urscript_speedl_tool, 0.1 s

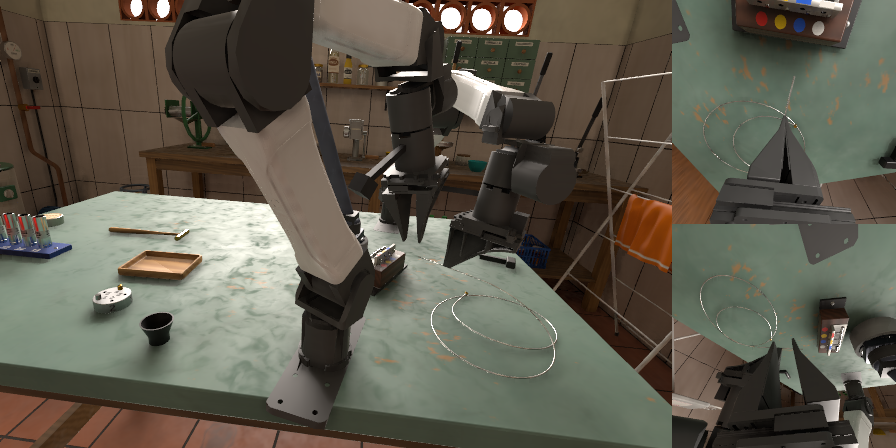R 121 166 458, 26 96 14, -84 15 52, 21. L 208 235 523, -11 99 -1, 60 8 80, 0. Camera 301, 2 32 95, 100 -6 0

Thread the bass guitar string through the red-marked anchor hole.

speedl(in_tool([-0.064, 0.077, 0.015, 0.39, -0.28, -1.66]), a=5) # right
rq_move(192) # right
speedl(in_tool([0.032, -0.033, 0.003, 0.03, 0.02, -0.06]), a=5) # left
rq_move(255) # left
